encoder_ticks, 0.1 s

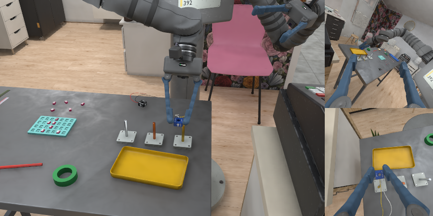R joints 108 45 -121 119 -152 92 82, 575 -271 121, 52 -28 -80, -47 -88 1, 23. L joints 8 31 6 133 -97 83 -40, 392 109 277, 17 -98 -7, -91 -19 37, 124. Camera 1146 -510 577, -78 27 -56, 33 95 -1
3271,2558,671,3400,313,3100,2981,23,2135,2406,2118,3560,946,2989,1589,124

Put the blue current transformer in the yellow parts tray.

3231,2589,675,3305,321,3012,2931,14,2135,2406,2118,3559,946,2989,1589,124
